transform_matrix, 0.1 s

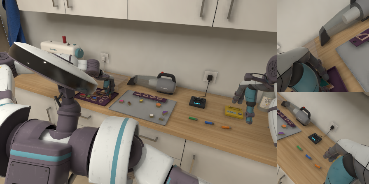R 384 -633 234, 0 0 -100, 100 0 0, 119, tips 21 -14 152, 30 130 154, 6 130 155. L 764 60 31, 4 -3 -100, -97 23 -5, 15, tips 21 -38 153, 35 -73 155, 8 -74 154. Base. Camera -274 -297 623, 87 13 -48, 16 -99 3
right matrix: 0.000 1.000 0.000 0.384 1.000 0.000 0.000 -0.633 0.000 0.000 -1.000 0.234; gripper: 0.119; thumb: 0.021 -0.014 0.152; index: 0.030 0.130 0.154; middle: 0.006 0.130 0.155
left matrix: -0.227 -0.973 0.045 0.764 -0.974 0.226 -0.026 0.060 0.015 -0.049 -0.999 0.031; gripper: 0.015; thumb: 0.021 -0.038 0.153; index: 0.035 -0.073 0.155; middle: 0.008 -0.074 0.154
base: 0.000 0.000 0.000

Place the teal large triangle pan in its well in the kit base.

right matrix: 0.000 1.000 0.000 0.384 1.000 0.000 -0.001 -0.633 -0.001 0.000 -1.000 0.234
left matrix: -0.227 -0.973 0.044 0.764 -0.974 0.226 -0.026 0.060 0.015 -0.049 -0.999 0.036; gripper: 0.016; index: 0.034 -0.073 0.155; middle: 0.009 -0.075 0.154
